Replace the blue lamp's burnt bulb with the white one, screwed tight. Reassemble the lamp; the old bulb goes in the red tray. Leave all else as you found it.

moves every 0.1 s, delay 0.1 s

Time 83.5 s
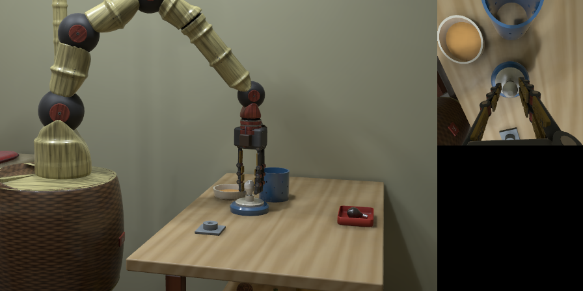C510 R525607709500600500589500454043e450465697

R499498499500448500500
R498498499500448500500
R498499499500447500500
R499499499500447500500
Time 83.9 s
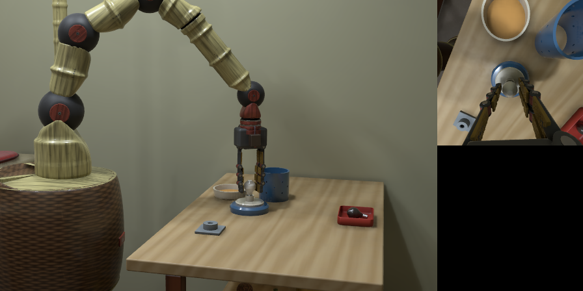C510 R524607709500600500592500540043e449465697

R499498499500447500500
R499498499500447500500
R499498499500448500500
R499498499500448501500
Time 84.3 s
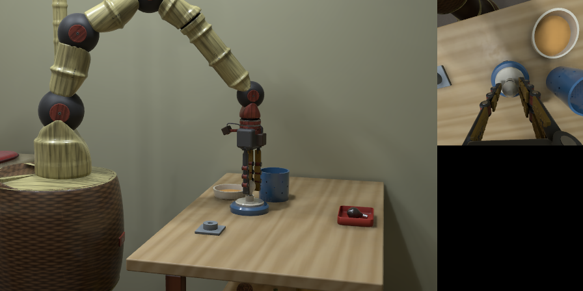C510 R524607709500600500535500594043e449465697

R499498499500447501500
R499499499500447500500
R499499499500448500500
R498498499500448500500
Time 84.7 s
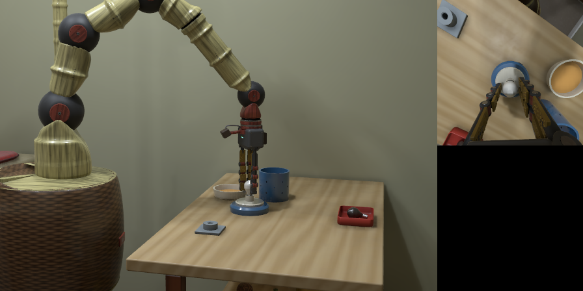C510 R525608709500600500459500591042e450465697

R499498499500447500500
R499498499500447500500
R499498500500447500500
R499499500500447500500
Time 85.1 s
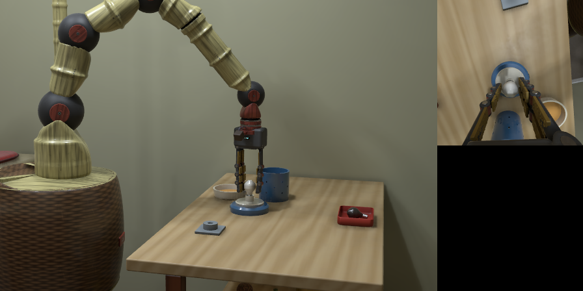C510 R525607709500600500406500534043e450465697

R499499499500448500500
R499498499501448500500
R499498499501447500500
R498498499500447500487
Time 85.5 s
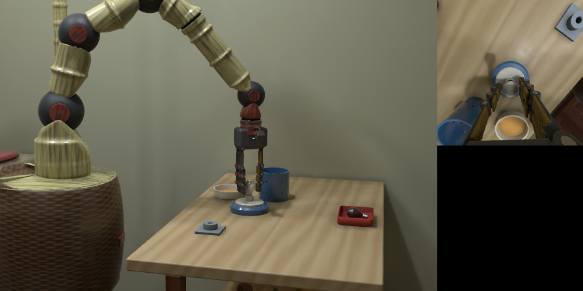C510 R525607709500600500409500458043e450465697

R498498499500447500500
R499498499500451500500
R499499499500470500500
R499499499500489500500
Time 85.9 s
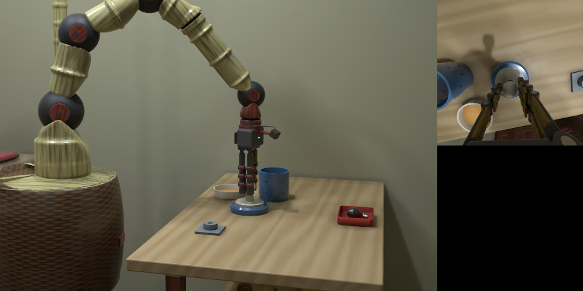C510 R524607709500600500456500410039e450465697

hold
hold
R499498499500501499496
hold
